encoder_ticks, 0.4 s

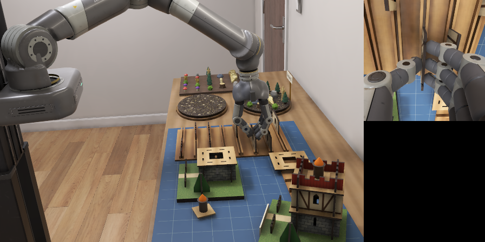R joints -38 69 -55 86 47 66 -44, 698 38 77, 6 -1 -100, 99 -14 6, 0, tips 0 -14 177, 30 10 179, 0 9 179, -30 10 179. Torso joints 857. Base. Camera 357 -1173 624, 8 92 -37, 99 -12 -8
1615,2836,1424,3023,2579,2795,1547,0,0,-14,177,30,10,179,0,9,179,-30,10,179,857,0,0,2048

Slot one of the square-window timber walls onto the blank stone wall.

1600,2817,1406,3050,2587,2794,1532,0,0,7,165,30,-1,174,0,-4,173,-30,-2,174,857,0,0,2048
